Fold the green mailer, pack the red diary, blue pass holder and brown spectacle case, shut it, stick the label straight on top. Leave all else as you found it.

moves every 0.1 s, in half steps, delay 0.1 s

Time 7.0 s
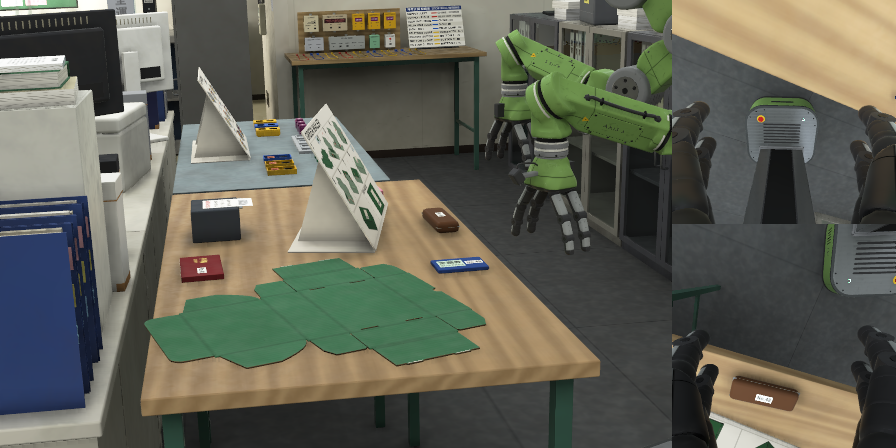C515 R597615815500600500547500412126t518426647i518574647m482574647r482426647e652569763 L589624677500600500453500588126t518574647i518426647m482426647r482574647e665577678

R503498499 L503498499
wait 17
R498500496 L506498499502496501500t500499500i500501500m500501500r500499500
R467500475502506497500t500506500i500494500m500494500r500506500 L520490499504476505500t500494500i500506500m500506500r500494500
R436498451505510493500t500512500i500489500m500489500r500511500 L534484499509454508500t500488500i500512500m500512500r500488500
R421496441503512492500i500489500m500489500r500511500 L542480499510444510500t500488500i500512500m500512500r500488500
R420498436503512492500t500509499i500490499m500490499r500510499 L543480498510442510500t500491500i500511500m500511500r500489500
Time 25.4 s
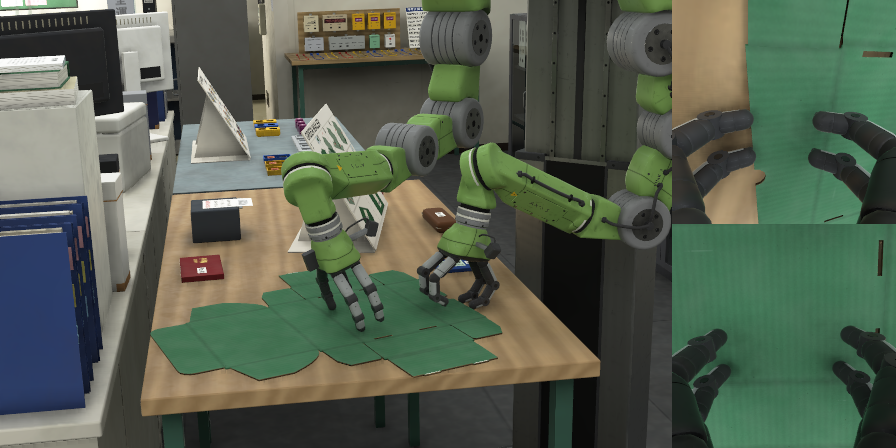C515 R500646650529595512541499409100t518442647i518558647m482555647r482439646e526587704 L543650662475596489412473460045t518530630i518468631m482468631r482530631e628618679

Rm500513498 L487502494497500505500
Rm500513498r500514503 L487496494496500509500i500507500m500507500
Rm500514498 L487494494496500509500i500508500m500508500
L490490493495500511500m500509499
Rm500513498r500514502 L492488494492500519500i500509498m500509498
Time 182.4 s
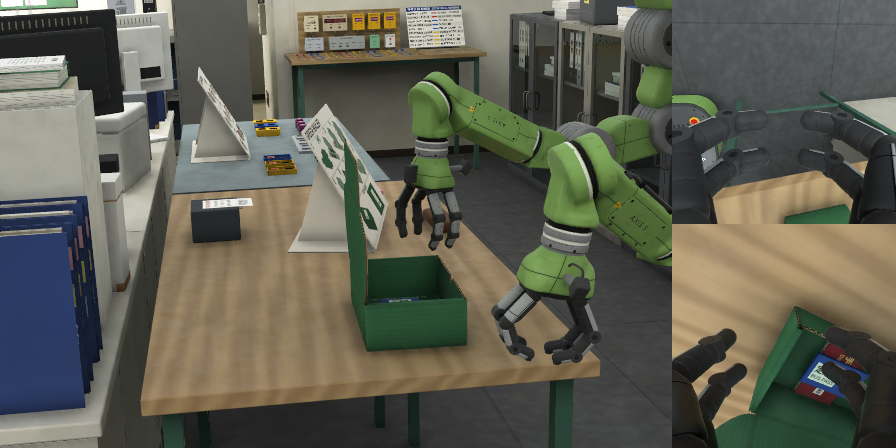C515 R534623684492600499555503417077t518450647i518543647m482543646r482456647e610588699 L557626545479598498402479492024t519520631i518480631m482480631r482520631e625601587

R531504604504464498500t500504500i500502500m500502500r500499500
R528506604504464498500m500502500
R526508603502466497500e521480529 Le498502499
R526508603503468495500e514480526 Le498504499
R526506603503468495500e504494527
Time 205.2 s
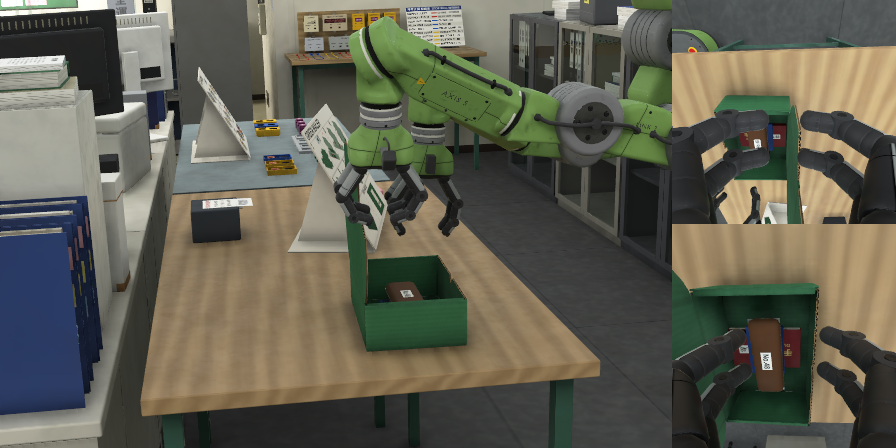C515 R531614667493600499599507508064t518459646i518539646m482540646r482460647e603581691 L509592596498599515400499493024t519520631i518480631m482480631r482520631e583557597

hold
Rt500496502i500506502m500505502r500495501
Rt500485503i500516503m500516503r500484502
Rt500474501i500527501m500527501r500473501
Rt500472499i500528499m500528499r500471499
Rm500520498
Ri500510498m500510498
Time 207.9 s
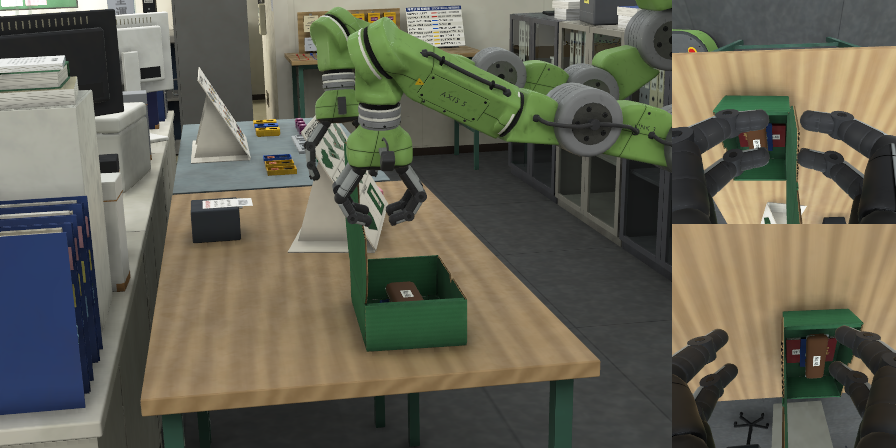C515 R497593692503598483600498507093t518444646i518553647m482551646r482446647e571553705 L509592596497599515400499493024t519520631i518480631m482480631r482520631e583557597

Rt500504500i500495500r500505500
Rt500504500i500495500m500495498r500505500
R502500497t500504500i500495499m500495496r500505500
R502500497t500504500i500495497m500494493r500505498
Rt500505500i500495495m500495493r500505496
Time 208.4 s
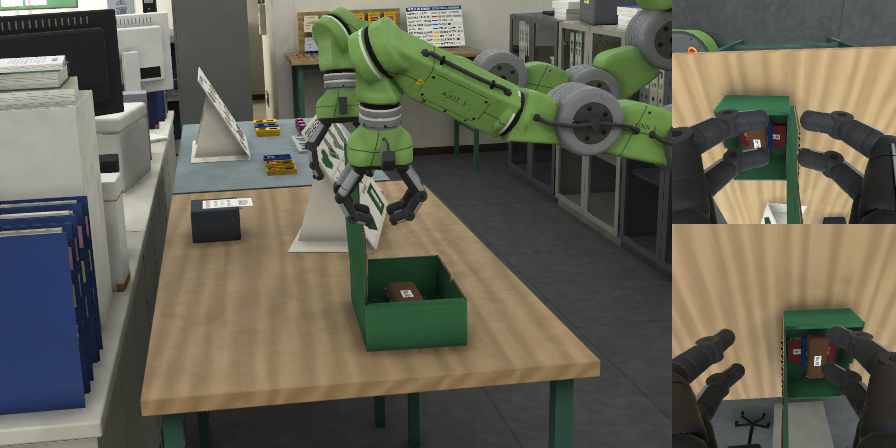C515 R497593691502598483600499507080t518450646i518545646m482543645r482454647e571553704 L509592596498599515400499493024t519520631i518480631m482480631r482520631e583557597

Rt500505500i500495493m500495493r500506493
Ri500495493m500495493r500505493
Rt500505496i500495493m500495493r500505493
Rt500506493i500495493m500495494r500504493
Ri500496494m500496497r500505494
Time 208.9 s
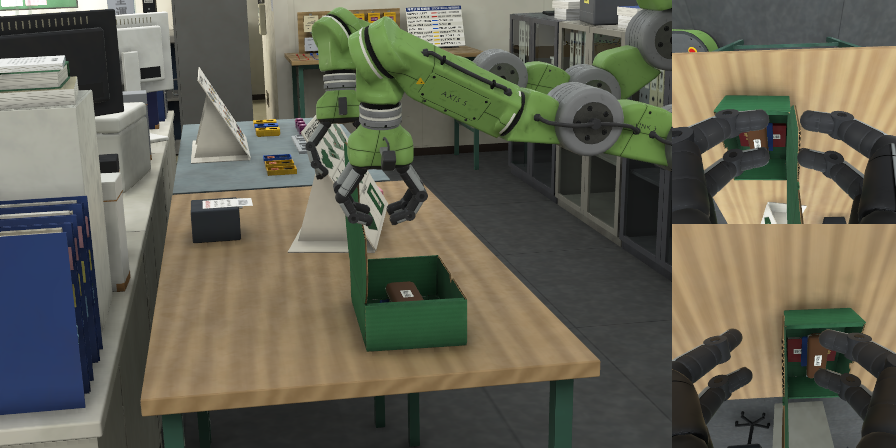C515 R497593691502598483600499507064t518457646i518536637m482534634r482463638e571553704 L509592596498599515400499493024t519520631i518480631m482480631r482520631e583557597

Rt500505493i500496496m500496499r500504495
Rt500505494i500496498m500495500r500505497
Rt500505493i500496499m500495500r500504498
Rt500504494i500496499m500495500r500504499
Rt500504496i500494499m500495500r500505499
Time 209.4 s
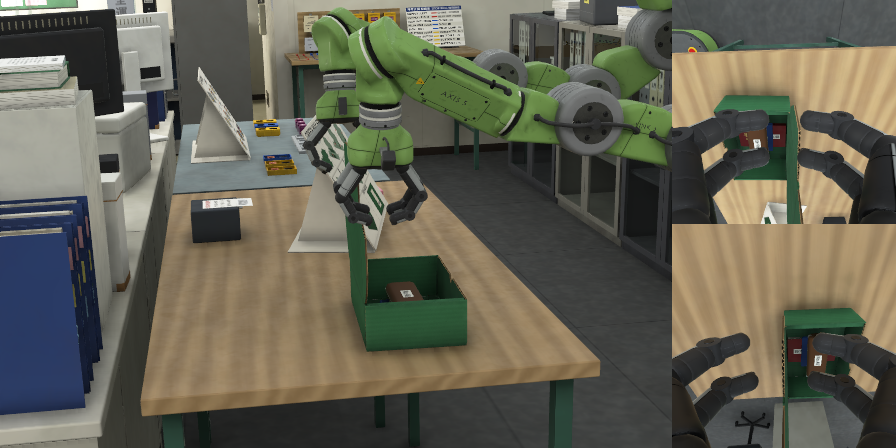C515 R497593691502598483600499507048t518466634i518530631m482527631r482470631e571553704 L509592596498599515400499493024t519520631i518480631m482480631r482520631e583557597

Rt500504498m500495500r500505500
Rt500504500i500495500m500495500r500505500
Rt500503500i500495500m500495500r500505500
Rt500506500i500495500m500495500r500505500
Ri500495500m500495500r500505500
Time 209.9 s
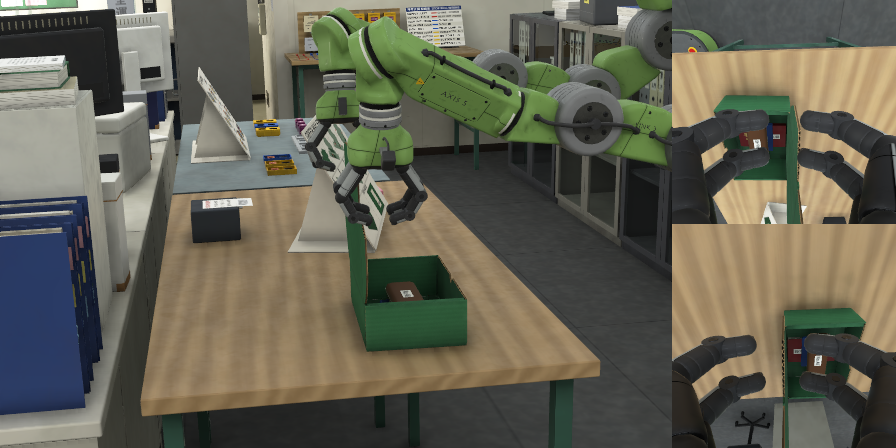C515 R497593691502598483600499507036t518472631i518523631m482520631r482476631e571553704 L509592596498599515400499493024t519520631i518480631m482480631r482520631e583557597

Rt500505500i500495500m500495500r500505500
Rt500505500i500495500m500495500r500505500
Rt500505500i500495500m500495500r500505500
Rt500505500i500495500m500495500r500505500
Rt500505500i500495500m500495500r500505500
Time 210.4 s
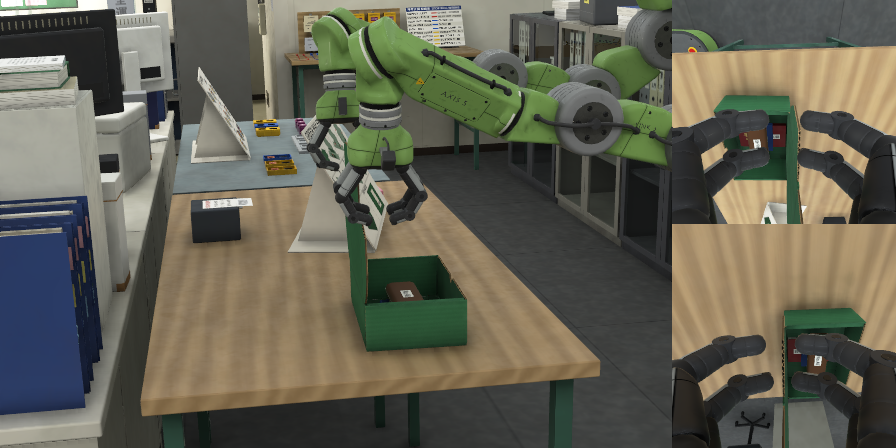C515 R497593691502598483600499507021t518479631i518516630m482513631r482483631e571553704 L509592596498599515400499493024t519520631i518480631m482480631r482520631e583557597

Rt500505500i500495500m500495500r500505500
Rt500505500i500495500m500495500r500505500
Rt500505500i500495500m500495500r500505500
Rt500505500i500495500r500505500
Rt500502500i500498500m500501500r500502500
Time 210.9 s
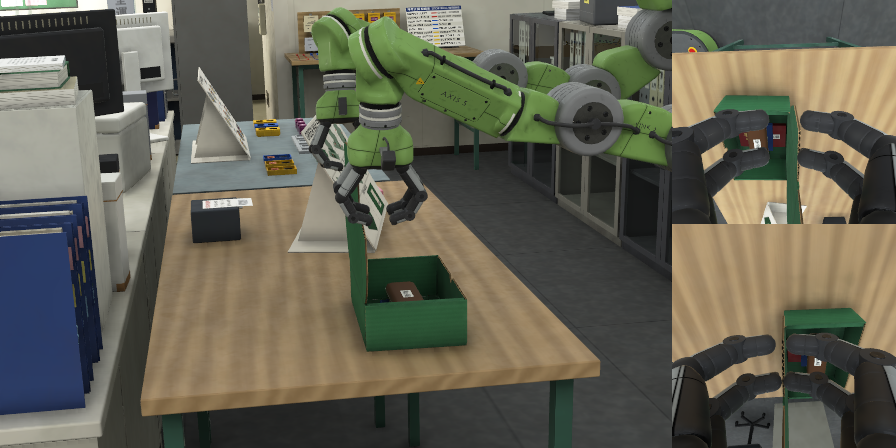C515 R497593691502598483600499507006t518487631i518509631m482506631r482490631e571553704 L509592596498599515400499493024t519520631i518480631m482480631r482520631e583557597

Rt500495500i500509500m500511500r500492500 L501500506
R504502498t500491500i500513500m500514499r500488499 L495504511501500498500e491494503
R504504498i500512500 L493506514e487490505
R504506498 L491506516e488494506
R504504498m500503500 L491506516503500499500
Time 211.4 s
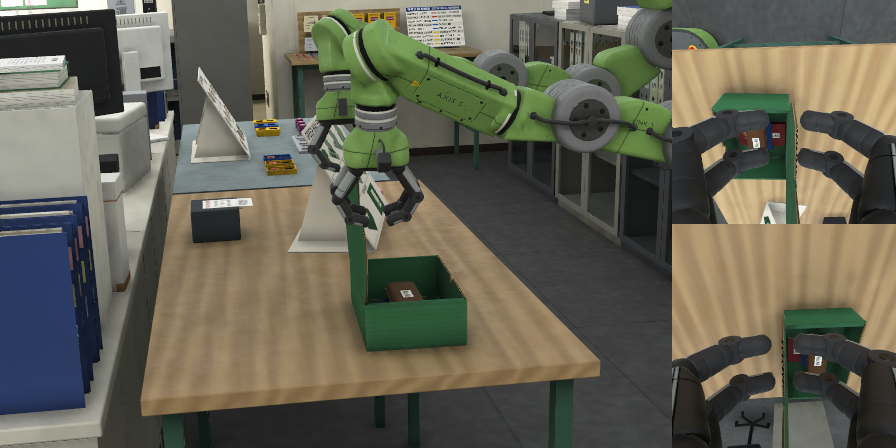C515 R497594691502598483600499507016t518483631i518515631m482515631r482484631e571554704 L508593598498599516400500493024t519520631i518480631m482480631r482520631e582556598

R504504498t500499500 L493506517
R505506496 L493508517
R507512493t500502500i500499500 L494514520500500500500t500499500i500501500m500501500r500499500
R506522487t500506500i500495500m500495500r500505500 L495522521t500494500i500505500m500505500r500495500
R505532482 L500532522
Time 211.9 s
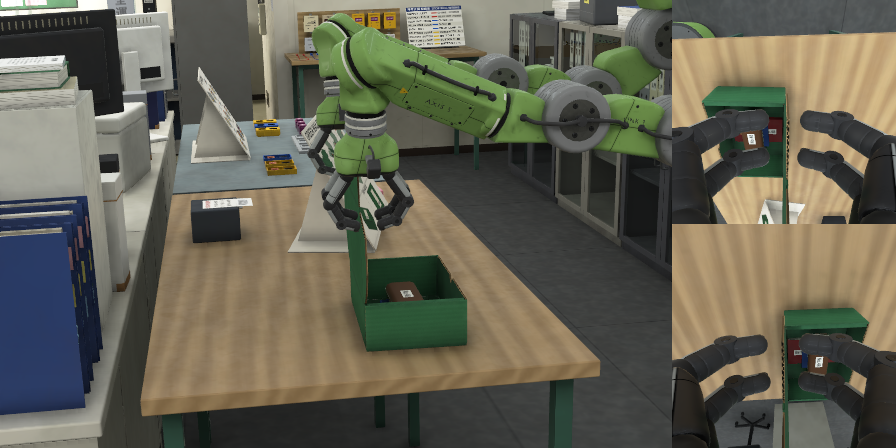C515 R497596689502598483600499507024t518480631i518520631m482520630r482480630e571556703 L504596603500599517400501493023t519520631i518480631m482480631r482520631e579556600

R504534483i500495500 L503534517i500505500m500505500r500495500
R505528489t500503500i500495500m500495500r500505500 L504528512t500497500i500505500m500505500r500495500
R506520492i500495500m500495500r500505500 L502520508i500505500m500505500r500495500
R505516493t500503500i500495500m500495500r500505500 L504518508t500497500i500505500m500505500r500495500
R505516496t500503500i500495500m500495500r500505500 L505518506t500497500i500505500m500505500r500495500
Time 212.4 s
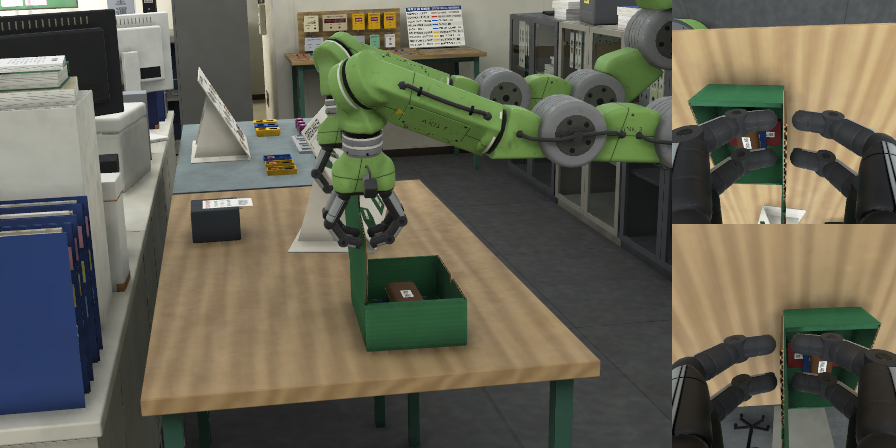C515 R498604686502598483600499507011t518487631i518513631m482514630r482486630e572562702 L504604607500599517400501493011t519513631i518486631m482486631r482514631e579562602

R506518495t500504500i500495500m500495500r500505500 L504518505t500496500i500505500m500505500r500495500
R509514494500514500500t500504500i500495500m500495500r500505500 L508512506500484500500t500496500i500505500m500505500r500495500
R516504494500536500500t500504500i500495500m500495500r500500501 L517504507500464500500t500496500i500501500m500505500r500499500
R522500496500550500500t500502497i500495497m500495497r500505497 L522500508500450500500t500498498i500505497m500506497r500495497
R526500494500554500500t500508493i500487490m500486490r500513490 L523500509500446500500t500492494i500514491m500514490r500486490
